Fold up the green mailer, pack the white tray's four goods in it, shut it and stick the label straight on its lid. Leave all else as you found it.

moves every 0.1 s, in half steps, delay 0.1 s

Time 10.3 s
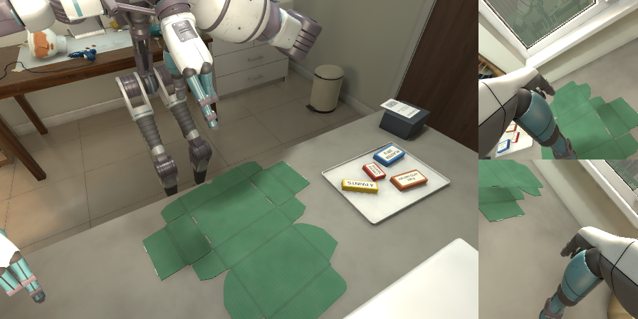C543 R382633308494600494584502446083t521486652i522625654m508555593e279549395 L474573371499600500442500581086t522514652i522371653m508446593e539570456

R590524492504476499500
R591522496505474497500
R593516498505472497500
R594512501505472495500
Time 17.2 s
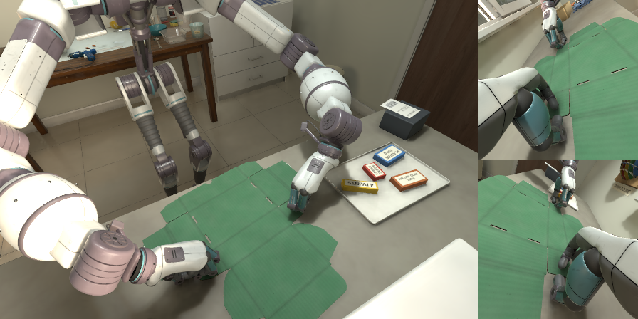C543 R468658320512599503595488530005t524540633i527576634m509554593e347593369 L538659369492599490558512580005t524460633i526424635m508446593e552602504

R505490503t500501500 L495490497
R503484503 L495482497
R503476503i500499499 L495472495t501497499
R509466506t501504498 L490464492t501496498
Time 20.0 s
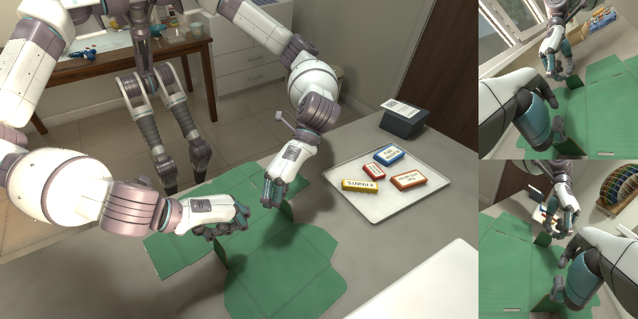C543 R486636335525597506593474525006t524540633i527577635m509554593e346590368 L518636357486596477552527581007t524461633i526423636m508446593e551600500

R395498495496486516500 L540500597514514491500
R396508489499488514500 L544510594512514492500e531476564
R397520483499488512500 L549522591509512496500e525480569
R399530477501490506500 L554532588507508497500
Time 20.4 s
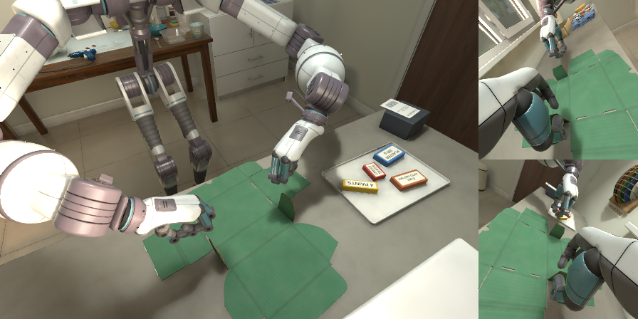C543 R465636334515599504593485534006t524540633i527577635m509554593e333585369 L526636377491599487561516578006t524460633i526423636m508446593e558596513

R401538474501492504500e445490518 L557540585504506499500
R403544474502494502500e449492519 L557544583502506500500
R410538473 L555540576502506500500
R440524482500498500500 L536526549502504500500
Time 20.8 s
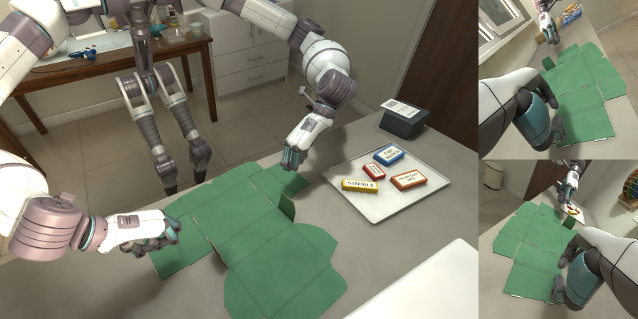C543 R444643329512599504591488539006t524540633i527577635m509554593e322583373 L537643395492599490565513575006t524460633i526423636m508446593e561594528

hold
L500502500
R502502498
hold
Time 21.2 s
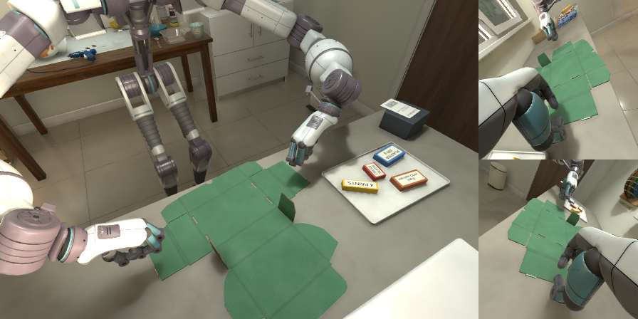C543 R437646326512599504591487540006t524540633i527577635m509554593e318582375 L541646401492599490567513574006t524460633i526423636m508446593e561594534

hold
R500518500 L500520500
R500538500 L500540500
R502552500 L500554500
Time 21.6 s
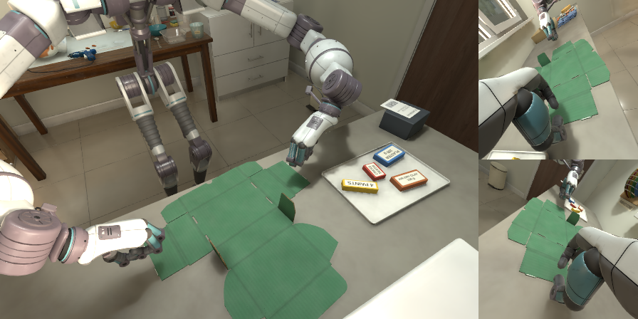C543 R437647326512599504591488540006t524540633i527577635m509554593e319583375 L541647401492599490567513574006t524460633i526423636m508446593e561595534

R502548498500498500500 L500548498
R500536500 L500536500
R500522500 L500520500
R500514500 L502514500
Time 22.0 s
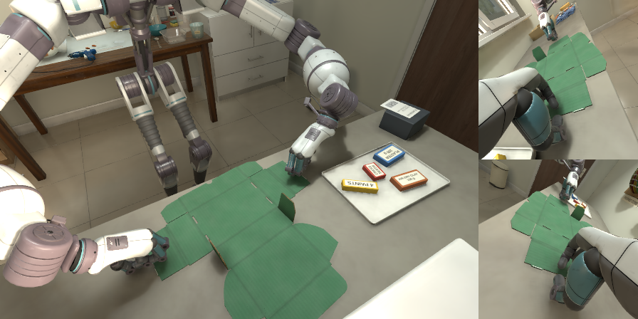C543 R437656326512599505590487541006t524540633i527577635m509554593e321587375 L541657401491599491567513574006t524460633i526423636m508446593e559599533

R500514500 L500514502
hold
R498506500
L500508500i500501500
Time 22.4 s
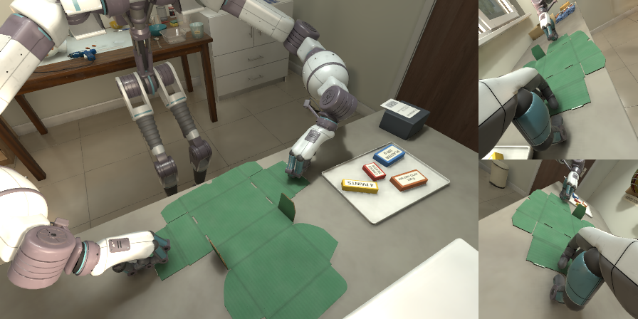C543 R437658326512599505591487541005t524540633i527577635m509554593e322588376 L542659401492599490566513574006t524460633i526423635m508446593e559599533

hold
R500504500 L498506500
R509504506i499500501e501494496 L489504493
R518502512t500500501 L482504488e502498490
R519502515 L479502485i500500501
R516502512i499502502 L484502488
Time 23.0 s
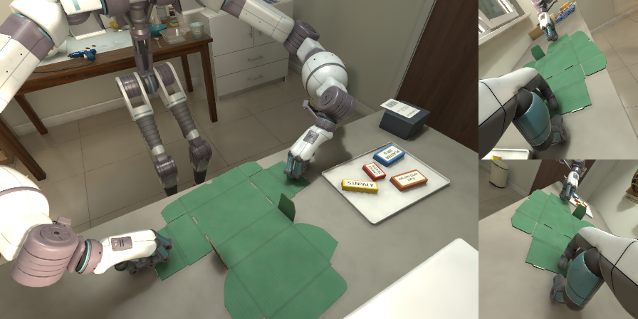C543 R439658327512599505591488541005t524540633i527575635m509554593e322587375 L540659400492599491566513574005t524460633i527424635m508446593e559599532

R511496507 L489496493
R507490504i499502501 L493490496t500499500
R505482503 L495482497
R505474503t501504498i500500499 L495474495t501496499
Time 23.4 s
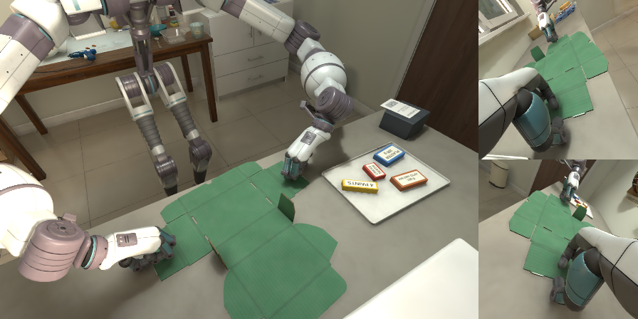C543 R441658329511599505591488541009t523537635i526577636m509554593e322588375 L538658399492599491567512574009t523463634i526424636m508446593e559599531

R511466507 L489466493t501495498
R516462512t501505497 L482462488t501494498
R525460518t501507497 L473460482t502493497
R532464522 L468464478t502491497
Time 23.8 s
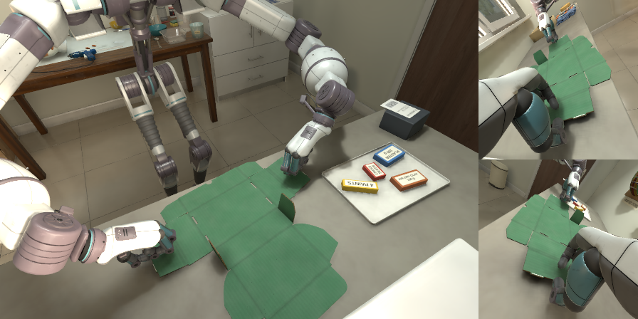C543 R442651330511599504591488541011t523535635i526577635m509554593e321586374 L537652398492599491567512574010t523465635i526424636m508446593e560597530

R537470525t502510497 L463470475t502490496
R537478525t502510497 L463478475t502489496
R521472517500502500500t502510497 L476472486500498502500t503490497
R499462512500504500500t502507499e482476498 L491460504500496502500
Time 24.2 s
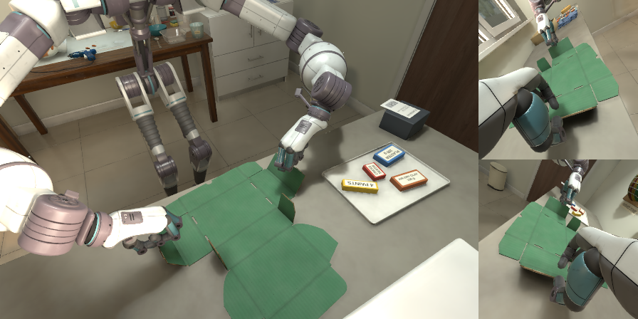C543 R447643334511599504591488541006t524540632i526577635m509554593e323584373 L531644394492599491567512573005t523460631i526424636m508446593e560596526

R475456531500506498500t500500501e453466510 L482454535500494500500t501502502e516474538
R457464562500506498500t499495502e431464523 L455466562500494500500t499505503e515476561
R448484587500506500500e417468532 L433484577500494500500e510484572
R451498589500508500500e420468535 L429498576500492500500t499503501
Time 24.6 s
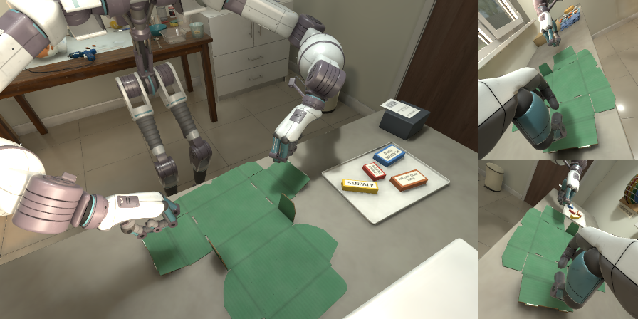C543 R444637340511599504592488538002t525544632i526577635m509554593e315579375 L526637399492599491564512576002t525457632i526424636m508446593e562592532

R472536580502510500500t500498501e444486530 L435534553500490502500
R492560562502510498500 L445560526500492502500t500501500
R502552535 L466552507
R502522511 L488520499500498500500
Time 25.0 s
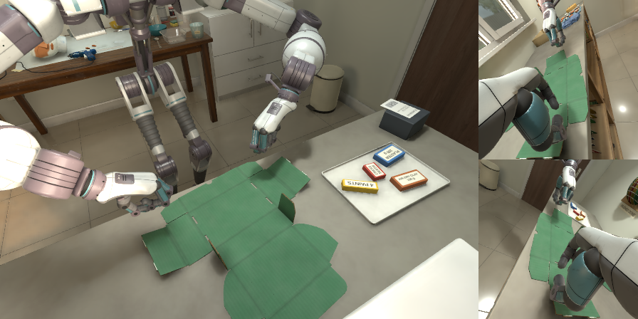C543 R437642357511599503594488531006t524540633i526577635m509554593e303575381 L513642411493599490559513580005t524460633i526424636m508446593e562593543

hold
L500500502
hold
hold
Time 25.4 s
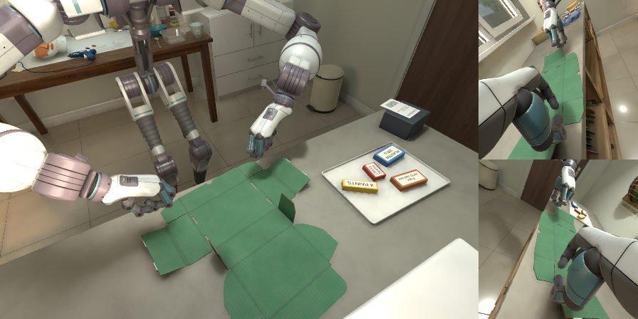C543 R437645358512599503594488531006t524539634i526577635m509554593e302576381 L511645411493599490558513580005t524460633i526424636m508446593e561595544

R502522498 L502524498
R502544500 L502546498
R502560500 L500560500
R500554500 L500554500
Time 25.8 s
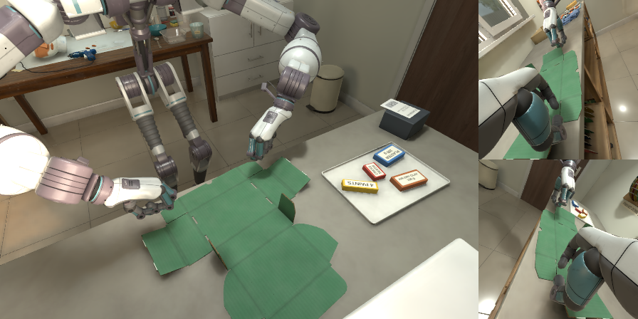C543 R437649358512599504594488531006t524539634i526577635m509554593e303578382 L511649411493599490558513580005t524460633i526424636m508446593e560596544

R500540500 L500540500
R500524502 L500524500
R500514500 L500516502
R500514500 L500514502
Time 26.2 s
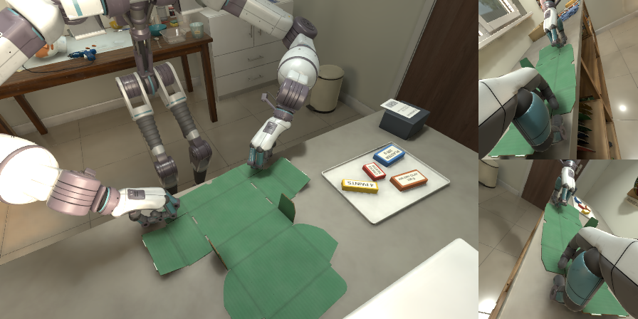C543 R438657358512599504594487531006t524539634i526577635m509554593e304582382 L511658410493599490558513580005t524460633i526424636m508446593e558600544

L500508500
Li500499500
hold
hold
R507504506 L493504494
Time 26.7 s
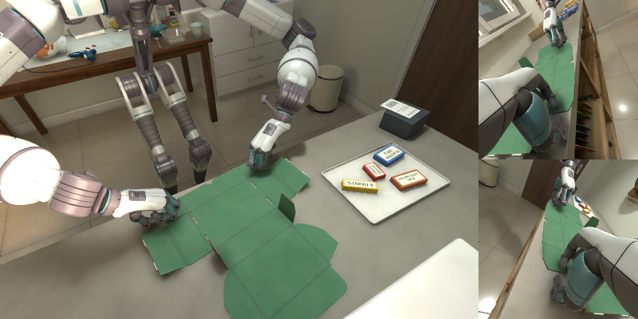C543 R438658358512599503594487531006t524540633i526577635m509554593e305582382 L511659411493599490558513580005t524460633i527424635m508446593e558600544

R514504509 L486504489t499501501i499499501
R518504512i500500501 L482502488
R516502510e508498494 L484502488
R510496508 L490496492
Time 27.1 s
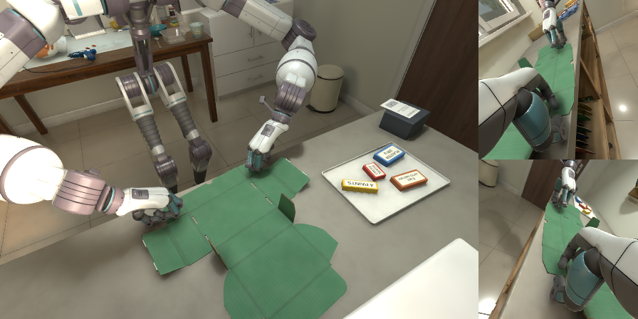C543 R440658360512599503594488531005t524540633i526576635m509554593e306583382 L509659409493599490558513580005t524460633i526424635m508446593e558601542

R505488503 L493490496
R503482503t501502499 L495482497t501498500
R505474503t501503499 L495474497
R510466508t501504499 L491466494t502496499i500501500
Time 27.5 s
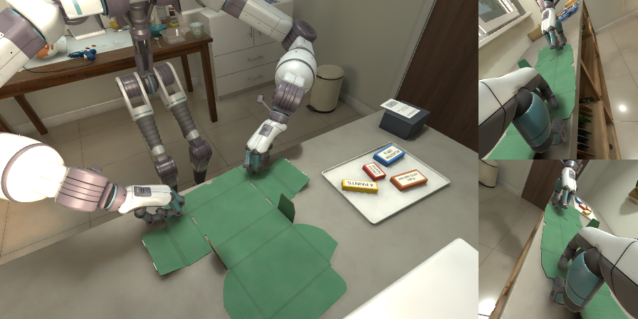C543 R441657360512599503594488531008t524537634i526576636m509554593e306582381 L508657408493599490559512580009t523463635i526423636m508446593e558601541

R516460512t501504498 L486462491t502495498
R525460516t501505498 L477458483
R532462522t502506497 L468460478t503493497e503494468
R539468527t502508498 L461468473t503492497
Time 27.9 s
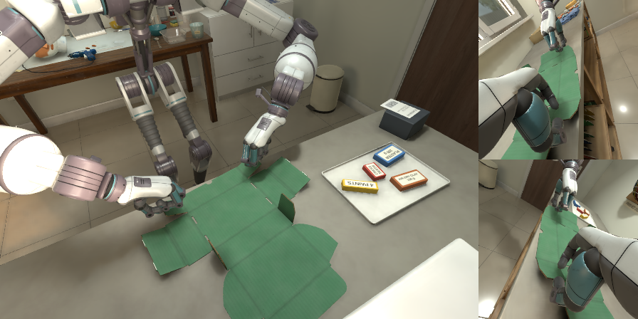C543 R443649362512599503594488531009t523536634i526576636m509554593e306580380 L506650407493599490559512580010t523465635i526423636m508446593e559600539

R544478531t502508498 L456478469t503491497
R550490534t502507499 L451490464
R550502534 L451500464t502497500
R550512534t500500502 L453510465
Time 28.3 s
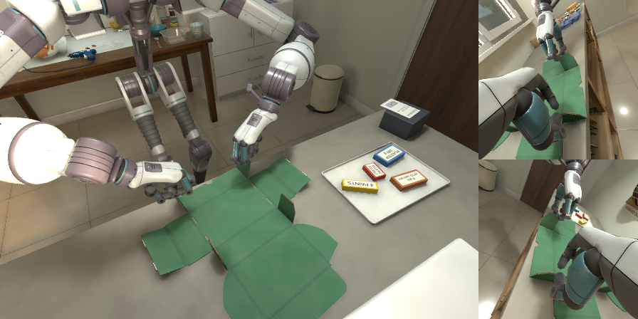C543 R451643368512599503594488531001t525544630i526576636m509554593e311581378 L498643401493599490559512580000t525455630i526423636m508446593e558600530

R544522531500502498500t500497503e532522493 L456520468498500502500t500503503
R537532527502506492500t499495504e518522502 L463530473493496505500t499505504
R527538518503508486500t499494504 L471536481488492510500t499506505
R515538514504510482500t499495503 L482538490486490509500t499505503
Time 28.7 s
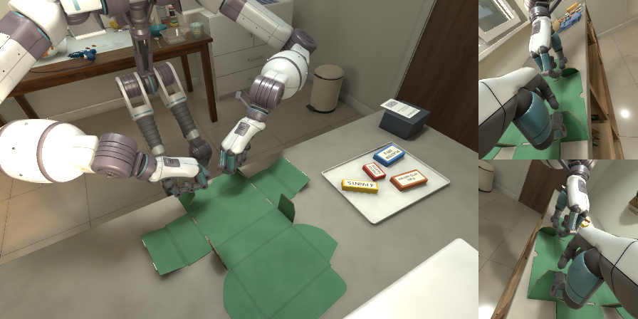C543 R460646374513599504595486529001t526544632i526576636m509554593e317586377 L489647394491599488558514580001t526456632i526423636m508446593e554606523

R506538508504510482500t499496502 L491538496486490509500t499504502
R498534500503510486500t499497501 L500534500488490508500
R495526497503508488500t499498500 L505526503490490506500t499502500
R495498495502506492500i500498499 L505496503491494504500
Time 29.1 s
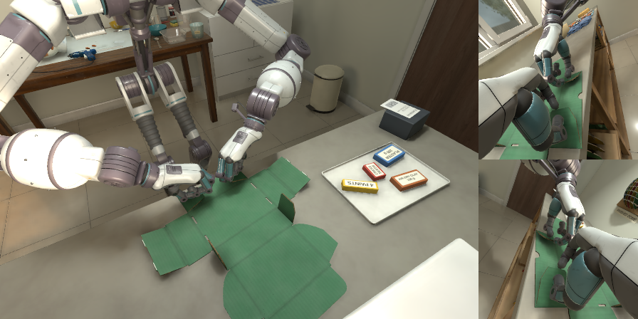C543 R463654376524597506594475522006t525540634i526578636m509554593e315591380 L486654393486597479551525582006t525460634i526422636m508446593e550612529

R498466500501502494500 L502464502
R500442500499500496500t499500499 L502444500496500501500
R498438498500498498500t500501499 L504438501498502502500t500499499
R497432493500496502500 L508432502502506500500
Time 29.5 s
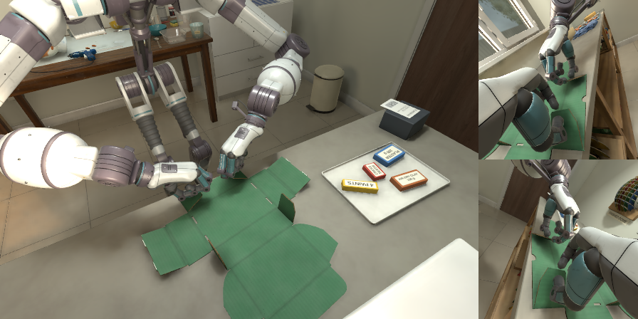C543 R462649376529596506594471520007t524538634i526577636m509554593e312589381 L487649393485595474548530582007t524462634i526423636m508446593e550612532

R499432485499492506500e506468481 L512432503503508495500e529458482
R511454468495484513500 L510452510496506483500
R527478451492478519500 L506478518488506473500t500499500
R537494445489474522500 L505494524483508465500
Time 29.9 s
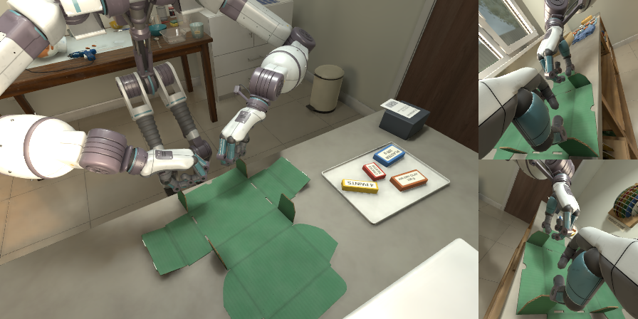C543 R462636372525597505593475526006t524539633i526576636m509554593e314584378 L489636394489596474553528580006t524461633i526423636m508446593e555605530

R540496441488472524500 L505494522481508465500
R538496441488472524500 L505494522481506465500
R535496446487476522500 L505496524481506465500
R522496466491484514500 L503496523480508463500
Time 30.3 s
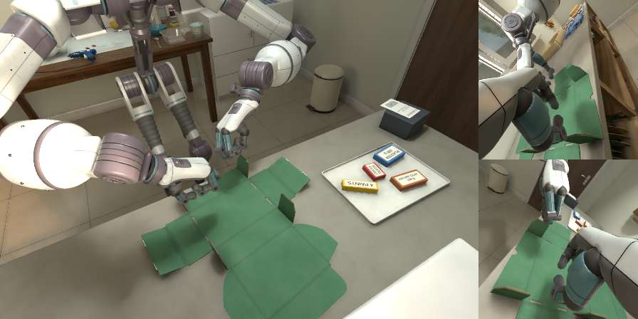C543 R469635360509600501589492545006t524539633i526576636m509554593e333585370 L491635398511592462563523574006t524460633i526423636m508446593e556604535

L503498523480508463500
L505496524481506465500
R498500500 L505496524481506465500
L505496524481506465500
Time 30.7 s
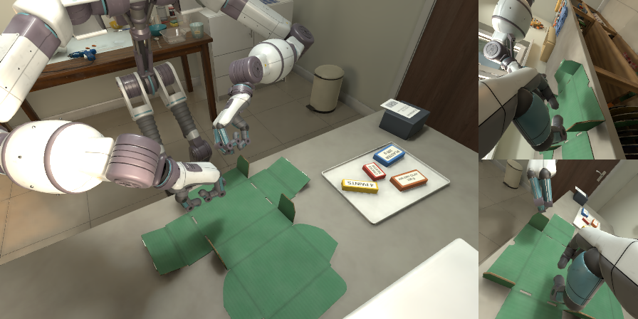C543 R471635356503600497586499552006t524539633i526576636m509554593e341584367 L493634402531580449572515568006t524460633i526423636m508446593e555605541

L505500524482506463500
L507500522480506463500
L505500522481506465500
L503500515488504479500
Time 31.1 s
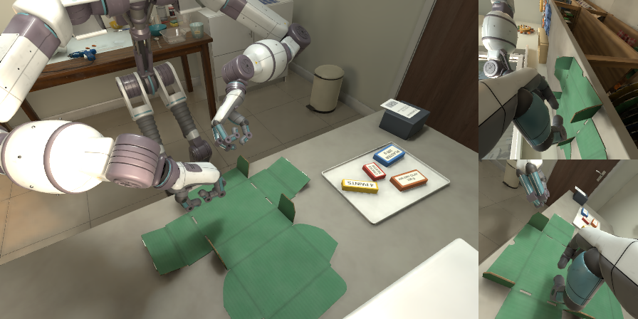C543 R472635356503600497586499551006t524539633i526576636m509554593e341584367 L495632406547563438578505563006t524460633i526423636m508446593e553607548

hold
hold
L500502498500500500500
hold
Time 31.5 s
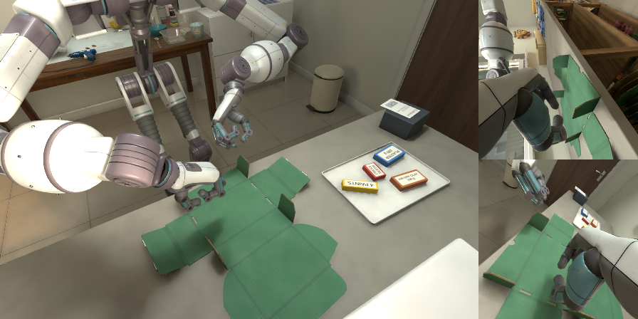C543 R471635356503600497586499551006t524539633i526576636m509554593e341584367 L495632408551555434579501561006t524460633i526423636m508446593e552608552

L500500500
Lt500501501i500498502m500500501
Lt500510510i498488512m499499513
Lt500528519i498469519m498488538
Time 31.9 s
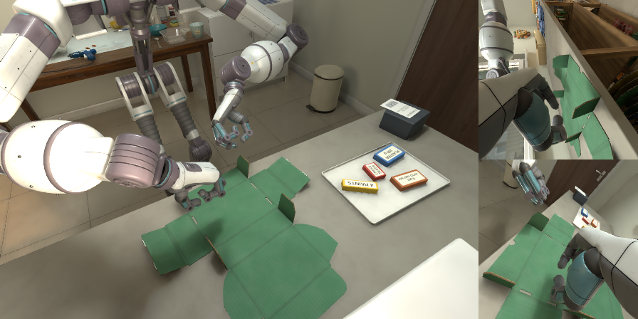C543 R471635356503600497586499551006t524539633i526576636m509554593e341584367 L495632408551554433579501561006t524460633i526423636m508446593e552608552

Lt498544518i501456515m498453556
Lt500537510i504465506m498428546
Lt498527500i506479499m499437523
Lt498513497i504491498m500469503
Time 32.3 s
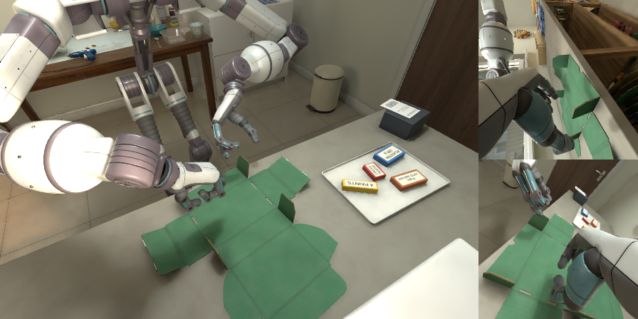C543 R472635356503600497586499551006t524539633i526576636m509554593e341584367 L495632408551555434579501561089t523501654i526379655m506406651e552608552

Li502496499m500488500
hold
hold
Rt500496504i499508503m500501503 Lm500499500
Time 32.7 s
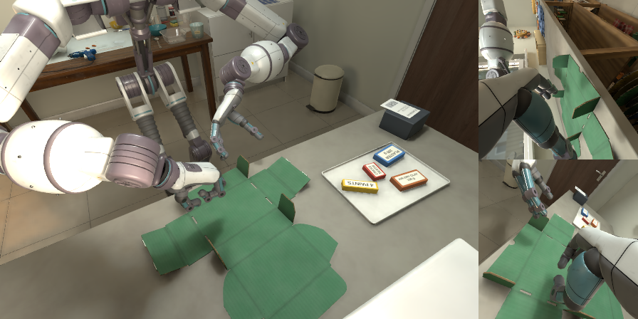C543 R472635356503600497586499551006t524539633i526576636m509554593e341584367 L495632408551555434579501561119t522514652i530370654m506371655e552608552

Rt500475516i498528507m498511522
Rt499445515i499558504m497548544
Rt495428497i503564497m493589538
Rt496441483i505546492m494591516
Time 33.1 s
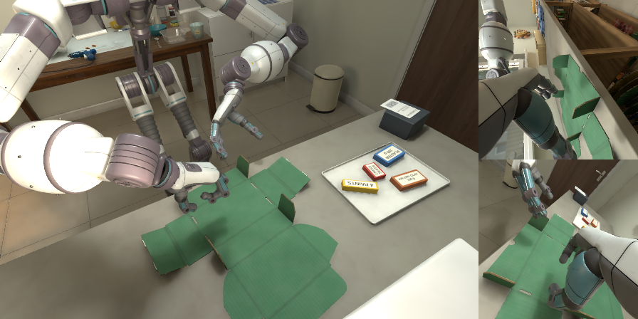C543 R471635356503600497586499551050t524515649i524605643m507566617e341584367 L495632408551555434579501561119t521514652i530370654m506370655e552608552

Ri505530488m502555497
Rt501489489m504524492
Rt501497495m504510495
hold
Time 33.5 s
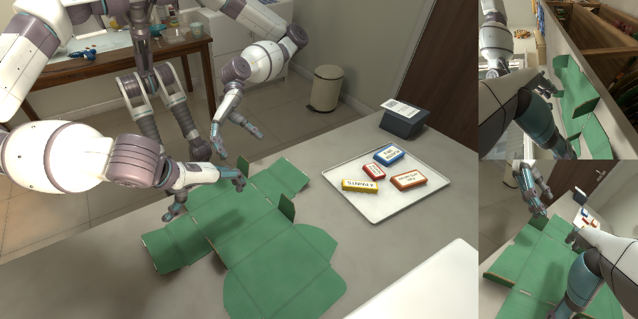C543 R472635356503600497586499551119t520457632i529658632m504653635e341584367 L495632408551555434579501561119t521514652i530370654m506370655e552608552

R500508500t501502501i500497503m500499503e498496498 L500502500t500492502i500502501m500503500
R498530500t500505504i500495505m500495505 L500508500t500488502i500506501m500506500
R498552500t501505504i500495505 L498514498t500486502i500509501m500509500
R498562500t500504505i500495505m500494505 L497516497t500487500i500510500m500510500
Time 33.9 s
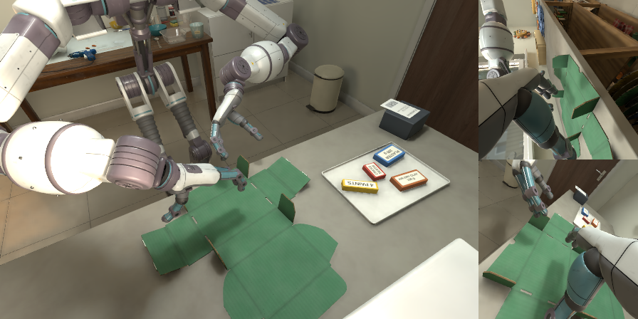C543 R471637356503600497586499551119t521458632i530657633m506657635e340584367 L495633408551555434579501561115t521508653i530373654m506372655e552609552

R500562500t500504505i500495505 L497516497t500490500i500510500m500511500
R500560500t500503505 L497516497t500491500i500510500m500511500
R498556502t500503502i500497502 L496516499t500491500i500510500m500511500
R500542500t500499498 L496516499t500490500i500511500m500511500
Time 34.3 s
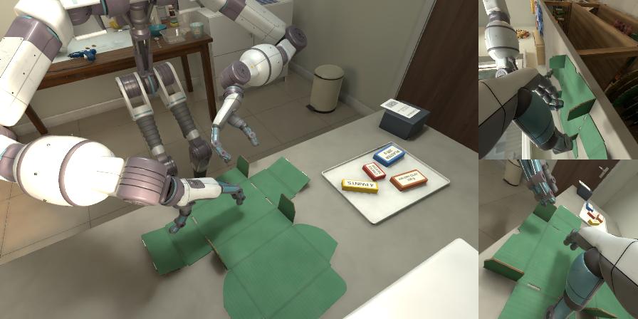C543 R471650356503600498586499551119t521463638i530651639m506651640e341590369 L495636407551555434579501561087t521494654i530387655m506386655e551610552

R500528500t500501500e502504502 L497514497t500490500i500511500m500511500
R500522500t500503501i500497501m500498500 L497514497t500491500i500511500m500511500
R500518500t500507504i500495502m500497501 L498514498t500492500i500511500m500511500
Rt500507504i500494503 L500516500t500492500i500511500m500511500
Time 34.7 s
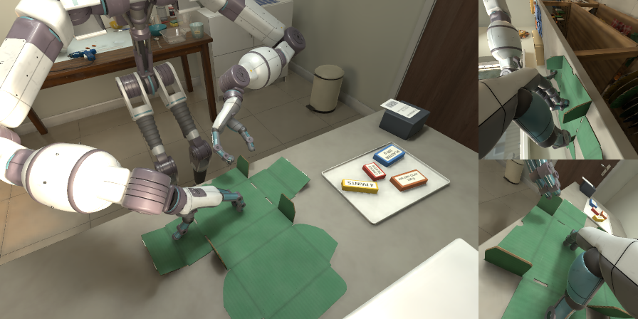C543 R471657356503600497586499551119t521465638i530649640m506651640e342592370 L494639407551555433579501561062t521482654i530400655m506399655e549612552

Rt500507504m500497502 L500514500t500492500i500511500m500512500
Rt501508505i500495503m500496502 L500514500t500491500i500511500m500512500
R498512500t501507504i500496502 L500512498t500490500i500506500m500506500
Rt501505503 L500512498t500496500i500505500m500505500
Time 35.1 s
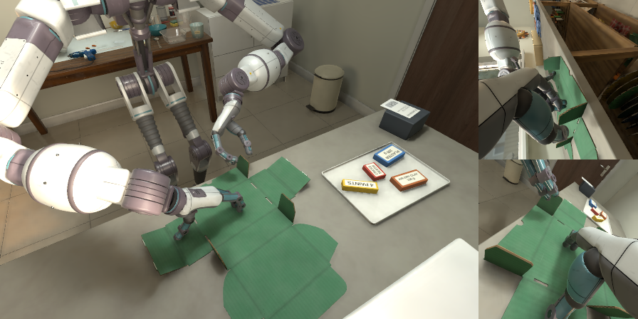C543 R471657356504600497586498551119t521467640i529647641m505650640e342592370 L494642407551554433579501561039t521472654i530414655m506414655e548613553

Ri500497501m500497501 L500512498t500496500
Rt500503502m500498501 L500512498t500498499i500504499m500503499
Ri500498501 L500512498i500500499m500501500e504496499
L500512498t500499500e504496499
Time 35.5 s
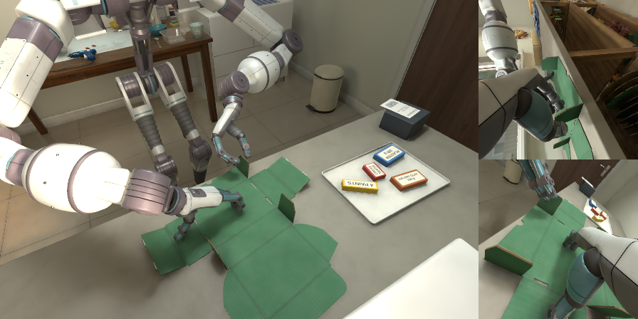C543 R471657356503600497586499551119t521468640i529647641m505650640e342592370 L494644407551554433579501561027t521466654i530419655m506419655e547614553

L502512498i500499500
Rt501503501 L500514498i500500501
Rt501502501 L500512498
hold
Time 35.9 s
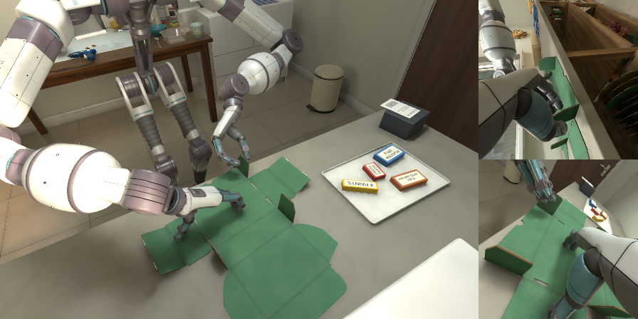C543 R471657356503600497586499551119t521468640i529647641m505650640e342592370 L494647407551554433579501561027t521466653i530419654m506419655e547614553

Rt500503502
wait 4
L503502497
hold
hold
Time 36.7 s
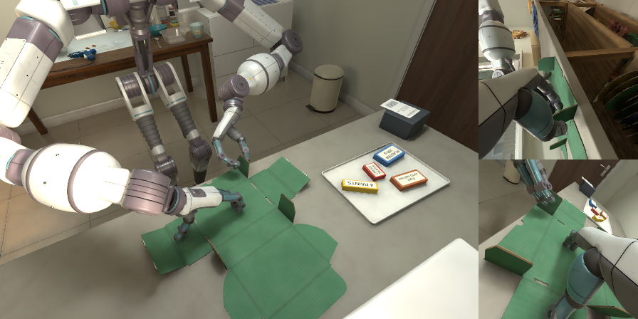C543 R471657356503600497586499551119t521468640i529647641m505650640e342592370 L494647407551554433579501561026t521465654i530419655m506419655e547614553

hold
Lt500497500i500504500m500503500
Lt500494500i500506500m500506500
Li500506500
Lt500494500i500507500m500506500
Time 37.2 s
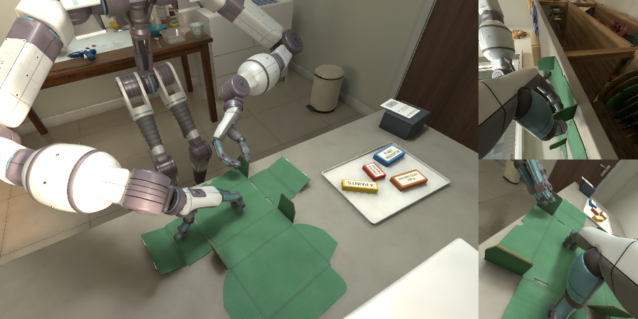C543 R471657356503600497586499551119t521468640i529647641m505650640e342592370 L494647407551554433579501561021t522463654i530422655m506421655e547614553

Lt500495500i500506500m500506500
Lt500495500i500507500m500506500
Lt500495499i500507499m500506499
Lt500495499i500506499m500506499
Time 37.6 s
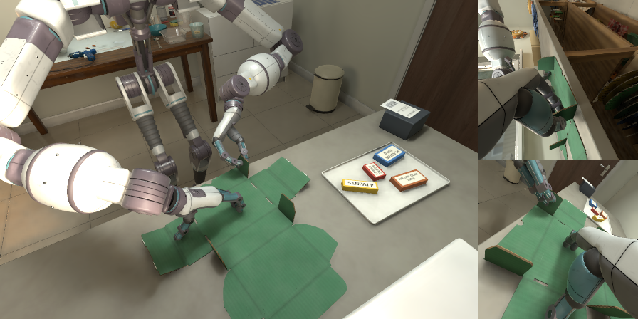C543 R471657356503600497586499551119t521468640i529647641m505650640e342592370 L494647407551554433579501561007t522456654i530430655m506429655e547614553

Lt500497500i500502500m500505500
Lt500491497i500507497m500502498
Rt501502501 Lt502479492i499515494m501505497
Lt504468485i499523489m501508494
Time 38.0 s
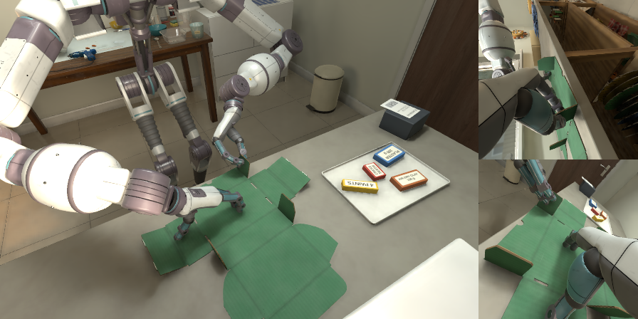C543 R471657356503600497586499551119t521468640i529647641m505650640e342592370 L494647407551554433579501561000t522454654i530433655m506434654e547614553

Lt504469485i499523489m501509495
Lt504469486i499524489m500510495
L503496495509500506500
L507488489521500515500
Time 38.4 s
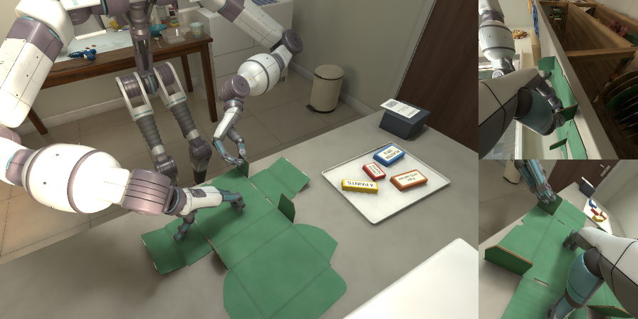C543 R471657356503600497586498551119t521468640i529647641m505650640e342592370 L494647406551554433579501561000t522451652i531433655m506434653e547614553

L512484482530502521500m501509496
L513482478535502524500
L515484477537500525500
L516484475535500526500
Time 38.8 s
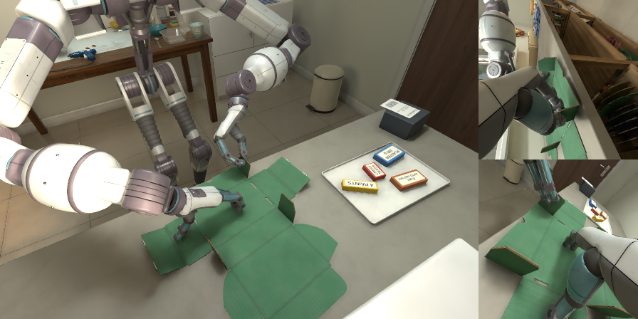C543 R471657356503600497586498551119t521468640i529647641m505650640e342592370 L495645404542571444580501561000t523452652i532434655m506435653e555606543

L516486475535500526500
L516488475535500526500
L516490473537500527500
L518492473537500527500
